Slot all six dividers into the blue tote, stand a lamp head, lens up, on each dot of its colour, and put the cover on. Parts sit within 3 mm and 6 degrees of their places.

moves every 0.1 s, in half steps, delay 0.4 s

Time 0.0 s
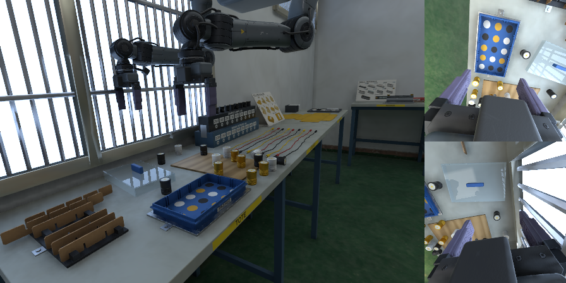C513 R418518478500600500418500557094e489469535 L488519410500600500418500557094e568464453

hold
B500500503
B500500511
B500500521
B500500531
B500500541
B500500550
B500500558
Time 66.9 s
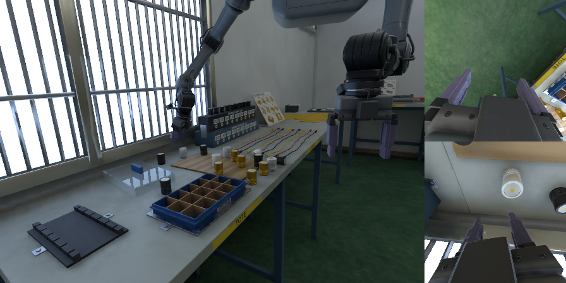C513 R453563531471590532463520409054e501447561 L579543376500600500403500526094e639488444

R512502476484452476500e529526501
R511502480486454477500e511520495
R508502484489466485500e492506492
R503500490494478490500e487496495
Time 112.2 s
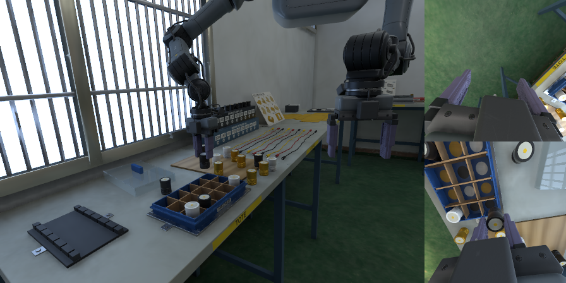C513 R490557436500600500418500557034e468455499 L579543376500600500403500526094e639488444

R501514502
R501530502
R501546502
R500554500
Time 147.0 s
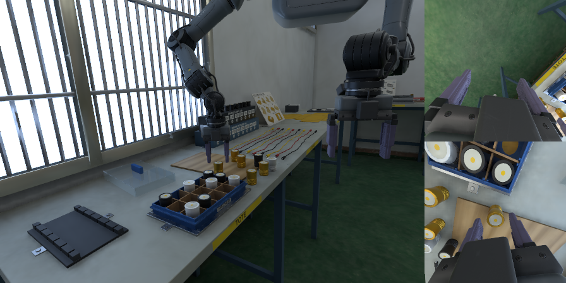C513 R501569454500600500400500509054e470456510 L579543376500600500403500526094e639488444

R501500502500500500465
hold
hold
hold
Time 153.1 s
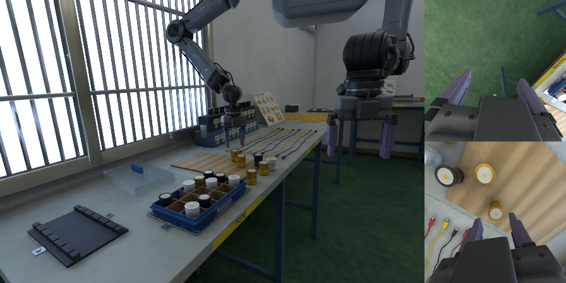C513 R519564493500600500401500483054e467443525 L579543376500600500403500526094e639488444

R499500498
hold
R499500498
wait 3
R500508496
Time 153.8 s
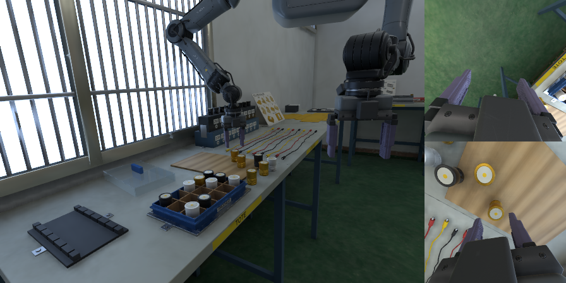C513 R519564493500600500402500483054e467443525 L579543376500600500403500526094e639488444

R499518492
R500526489
R499532492500500500460
R498524496500500500460e506516493
R499514498500500500460
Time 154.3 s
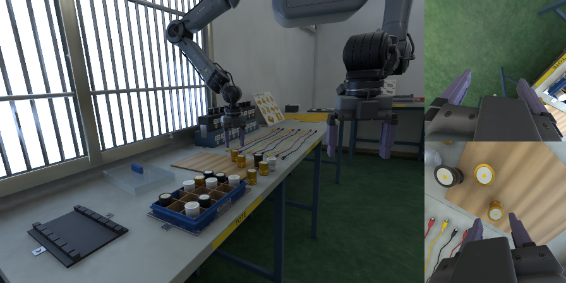C513 R519565492500600500402500483054e467444524 L579543376500600500403500526094e639488444

R497506499500500500460
R500502500500500500465
hold
hold
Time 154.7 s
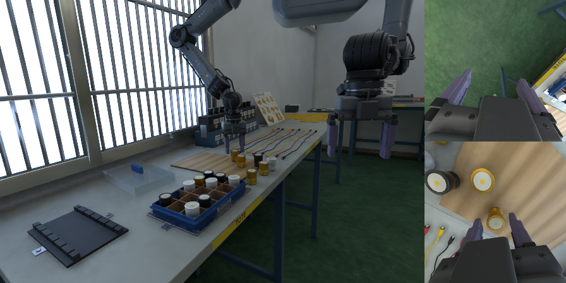C513 R519571490500600500401500483049e469448524 L579543376500600500403500526094e639488444

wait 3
R500486500
R500468500
R498444494
R497428482
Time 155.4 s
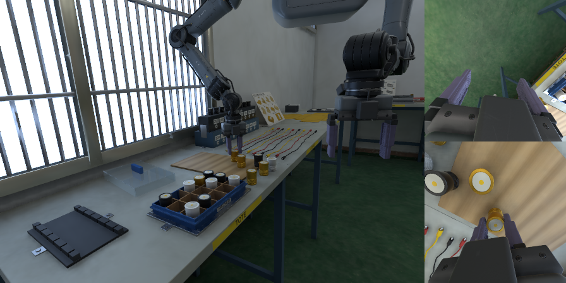C513 R519571490500600500401500483034e470449523 L579543376500600500403500526094e639488444

R490444450
R486472419
R485492405
R482500404
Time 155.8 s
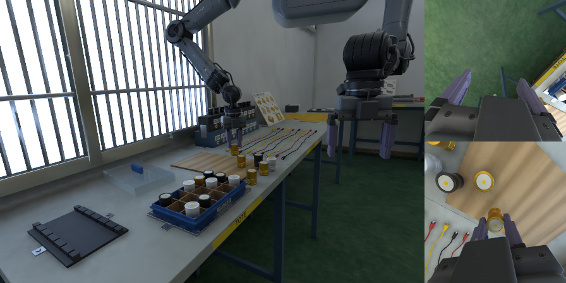C513 R519562489500600500401500483034e467444523 L579543376500600500403500526094e639488444

R481502402
R481502402
R481502402
R482502404
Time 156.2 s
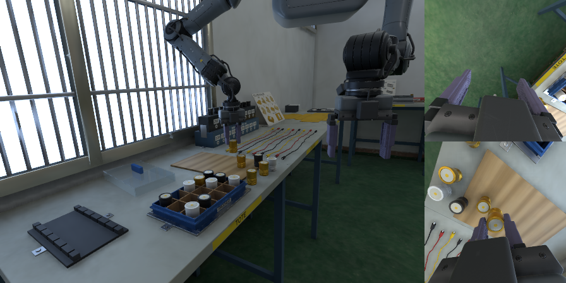C513 R516556472500600500401500483034e466445518 L579543376500600500403500526094e639488444

R482502404
R481502402
R483502401
R484502403
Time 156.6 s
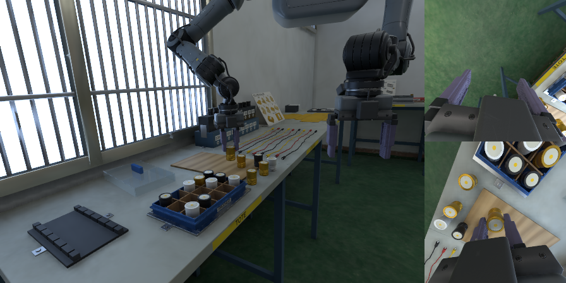C513 R512557450500600500401500483034e470456507 L579543376500600500403500526094e639488444

R484502407
R484502414
R487502436
R492500460
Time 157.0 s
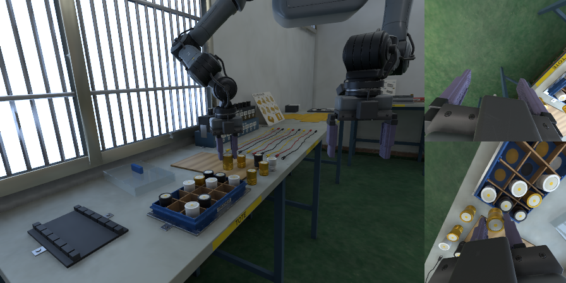C513 R508558428500600500401501483034e476465493 L579543376500600500403500526094e639488444

R498500484
hold
R500500500
hold
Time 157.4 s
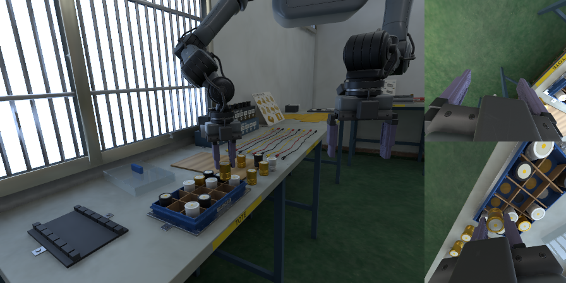C513 R506558411500600500401500483034e481467478 L579542376500600500403500526094e639488444

R500502500
R500512500
R500526500
R500542500
R500554500
R501546502
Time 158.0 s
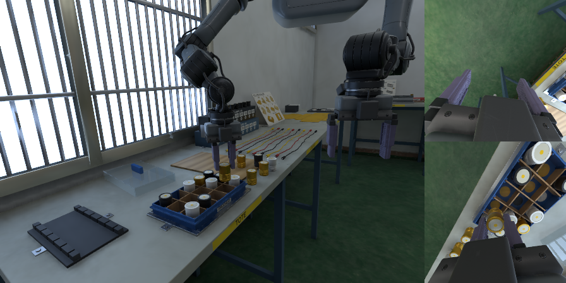C513 R505558410500600500401500483034e482468477 L579543376500600500403500526094e639488444

R501532502498500501510
R498520501
R500512500500500500500
hold
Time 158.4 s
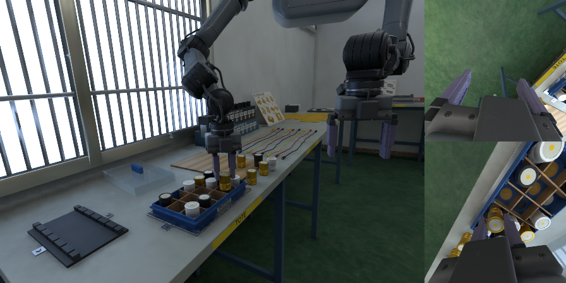C513 R505567410500600500401500483034e485470476 L579543376500600500403500526094e639488444

hold
hold
hold
hold
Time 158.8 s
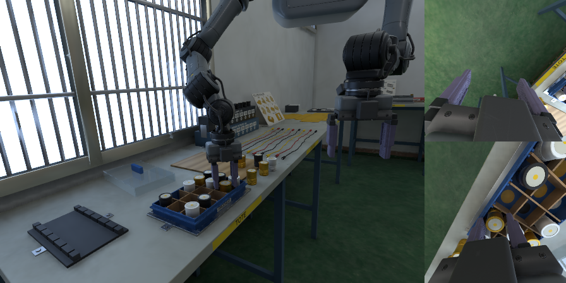C513 R505572410500600500401500483044e486471476 L579543376500600500403500526094e639488444

R500486500e491492499
R500472506500500500510
R508464529
R517466558
R525480581
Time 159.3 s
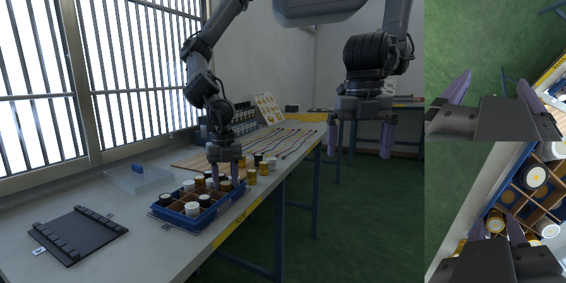C513 R505572410500600500401500483044e486471476 L579543376500600500403500526094e639488444

R528494590
R530500594
R531500596
R531500596
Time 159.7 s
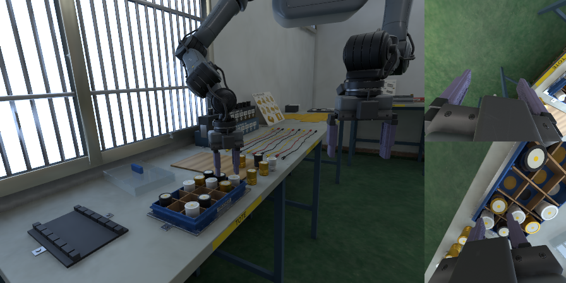C513 R508565419500600500401500483052e482469482 L579543376500600500403500526094e639488444

R531502596
R530502594
R530500594
R528500590e483468544
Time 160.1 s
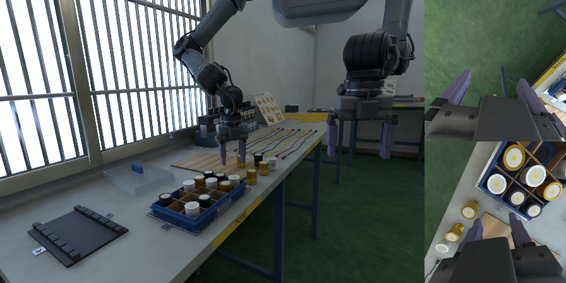C513 R514564440500600500401500483054e477466497 L579543376500600500403500526094e639488444

R527500582e484468535
R521500561
R514500540
R506500519
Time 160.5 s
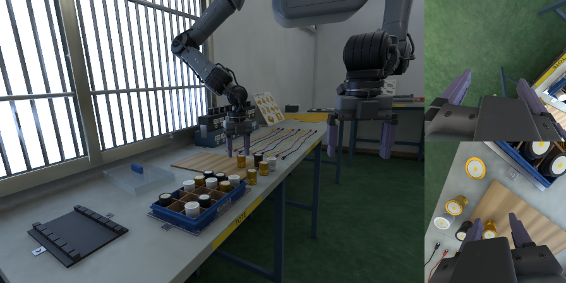C513 R521564461500600500401500483054e473460510 L579543376500600500403500526094e639488444

hold
hold
hold
R498508494
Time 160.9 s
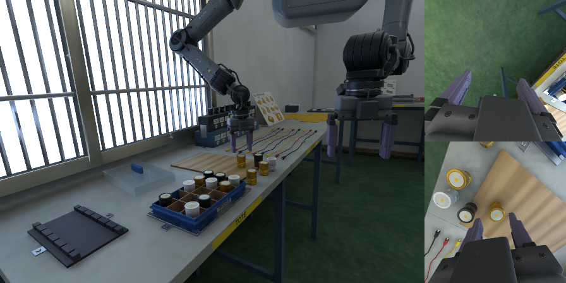C513 R525564473500600500401500483054e471455516 L579543376500600500403500526094e639488444

R496518491
R498526490
R498532494500500500460
R499526498500500500460
R497514499500500500460
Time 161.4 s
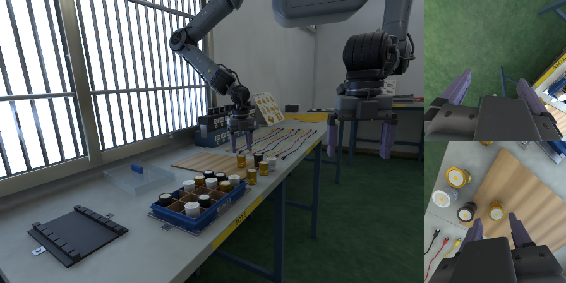C513 R524565473500600500401500483054e471455516 L579543376500600500403500526094e639488444

hold
R500500500
R502500499500500500460
R500500500500500500490
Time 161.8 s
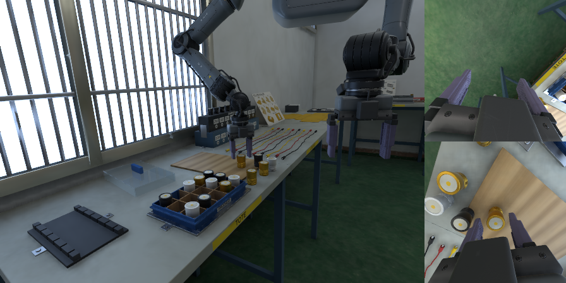C513 R524571472500600500401500483054e473458515 L579543376500600500403500526094e639488444

R500500500500500500490
R500500500500500500490
hold
hold
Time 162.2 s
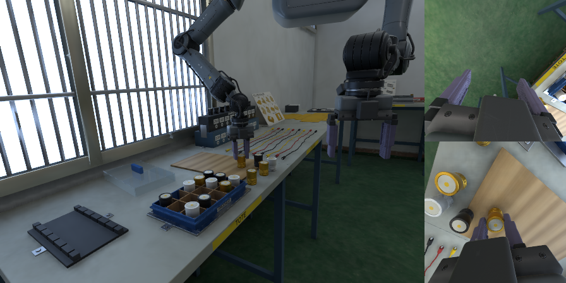C513 R524572472500600500401500483034e473459515 L579543376500600500403500526094e639488444

R500484500
R500464500
R496440491
R490426476
R477446445
R468478416
R467496403
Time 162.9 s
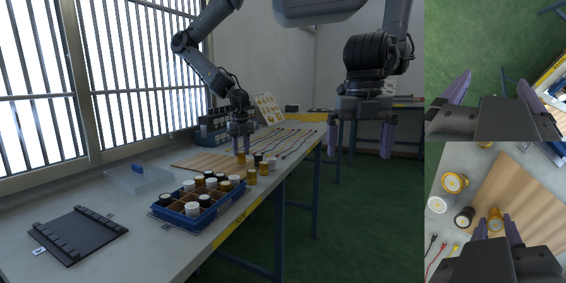C513 R524566471500600500401500483034e472457516 L579543376500600500403500526094e639488444

R464500402
R462502401
R463504400
R466502402
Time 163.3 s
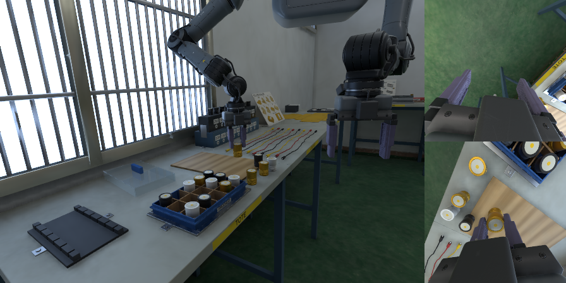C513 R519556457500600500401500483034e470456511 L579543376500600500403500526094e639488444

R464502402
R462502401
R462502401
R465502404
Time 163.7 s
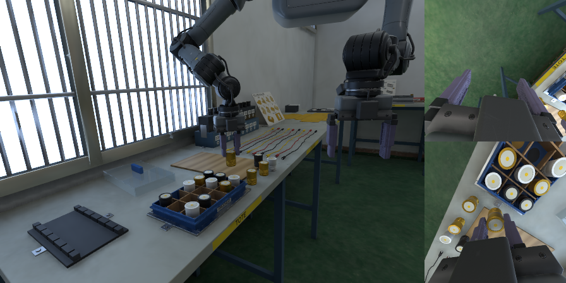C513 R511557435500600500401500483034e474463498 L579543376500600500403500526094e639488444

R468502412
R475502434
R485500459
R492500481
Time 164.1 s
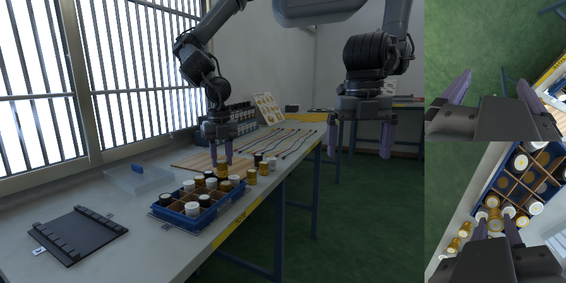C513 R503558413500600500401500483034e479466482 L579543376500600500403500526094e639488444

hold
hold
hold
hold
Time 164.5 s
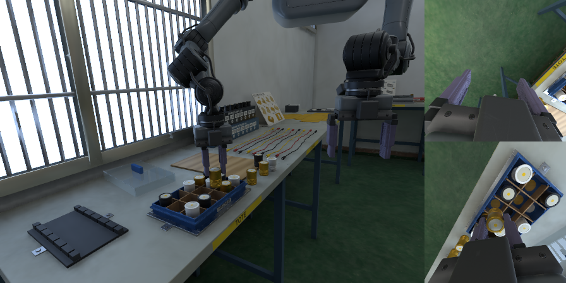C513 R498558400500600500401500483034e483466469 L579543376500600500403500526094e639488444

R500514500
R500528500
R502544499
R502554499
R500546500
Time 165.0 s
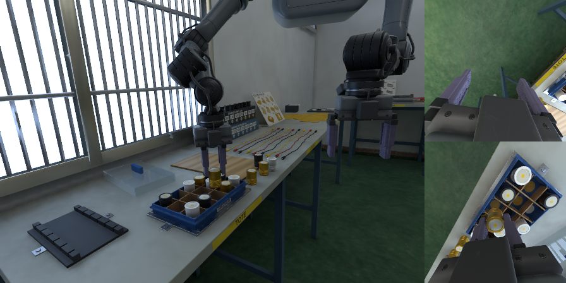C513 R498558400500600500401500483034e483466469 L579543376500600500403500526094e639488444

R500532500500500500510
R499520498
R499512498
hold
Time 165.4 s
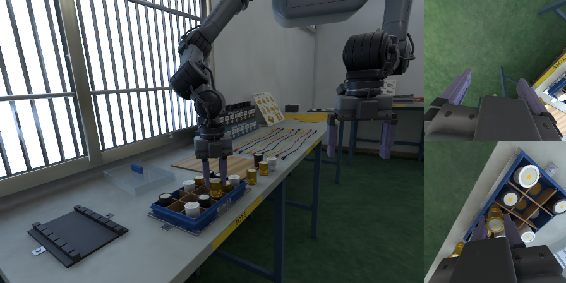C513 R498567400500600500401500483034e487468467 L579543376500600500403500526094e639488444

hold
hold
hold
hold
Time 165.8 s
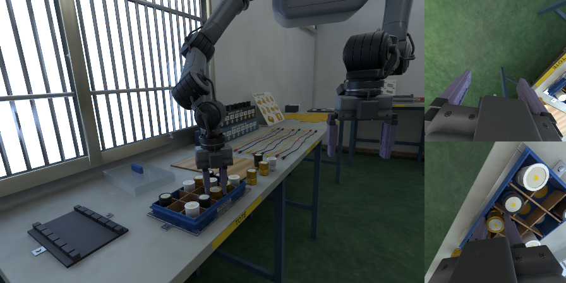C513 R498573400500600500401500483034e489469466 L579543376500600500403500526094e639488444

hold
R500482500
R505466507500498500510e479488511
R517462532500496500500
R536466561500494500500
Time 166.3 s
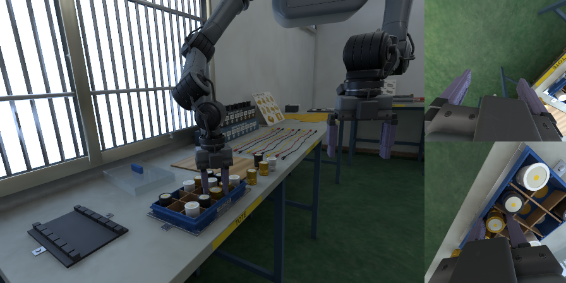C513 R498573400500600500401500483044e489469466 L579543376500600500403500526094e639488444

R549482583500492500500
R554496590500490500500
R558500593500490500500
R558500593501492497500
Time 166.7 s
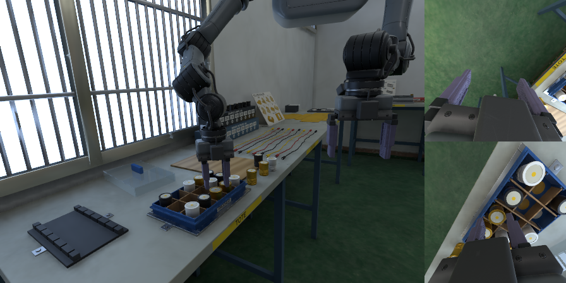C513 R500567402500600500402500482044e485468470 L579542376500600500403500526094e639488444

R556502594501492497500
R555502592500490500500
R557500591500490500500
R557500591500490500500
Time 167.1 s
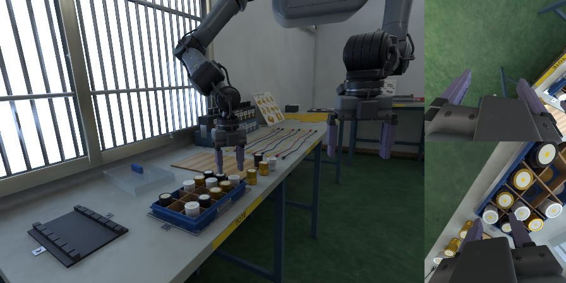C513 R511564422500600500403499475054e480468485 L579543376500600500403500526094e639488444

R555500592500490500500
R555502592500490500500
R554502590500492500500e496488536
R552500585500492500500
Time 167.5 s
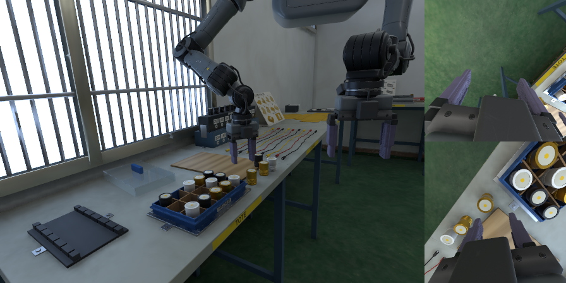C513 R524564443500600500405500468054e478467498 L579543376500600500403500526094e639488444

R539500564500492500500
R526500541
R511500517
R502500506
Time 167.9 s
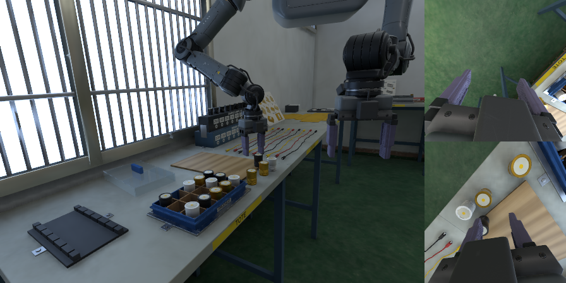C513 R536564464500600500408500461054e477465508 L579543376500600500403500526094e639488444

hold
hold
R496508495
R494518490
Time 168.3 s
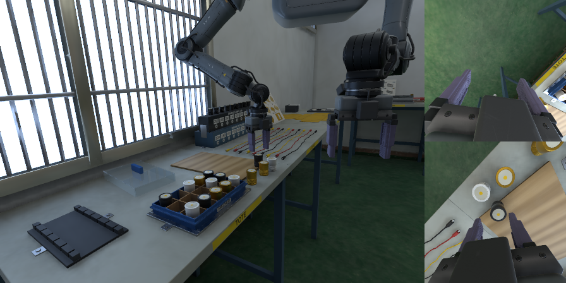C513 R542564474500600500409500458054e477464511 L579543376500600500403500526094e639488444

R495526489
R497530493501500497460
R497524497499500498460
R499514498500500500460
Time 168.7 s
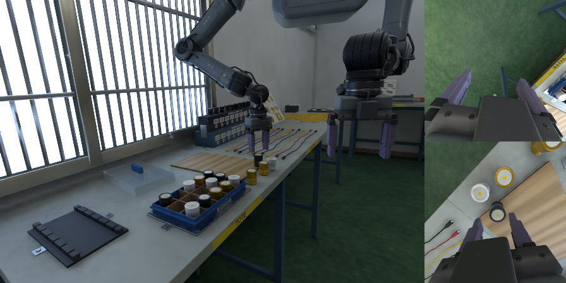C513 R541566473500600500409500458054e477464511 L579543376500600500403500526094e639488444

R500506500
R499502498500500500461
hold
hold
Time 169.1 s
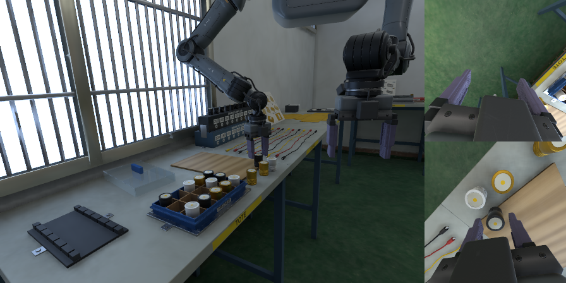C513 R541571472501600500409500458046e478466510 L579543376500600500403500526094e639488444

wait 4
R500484500
R497462499500498500500
R489436489500492500500
R479424476500486500500
